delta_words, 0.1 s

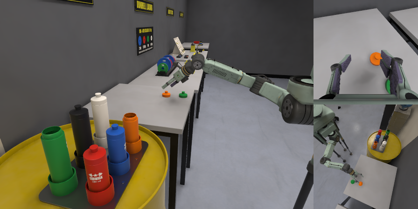R 68 358 1164, -63 66 41, 55 1 84, 78. Base. Camera 452, 0 39 92, 100 0 0

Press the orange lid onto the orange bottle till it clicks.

R right 9 down 15 away 35 cw 2 B500500500
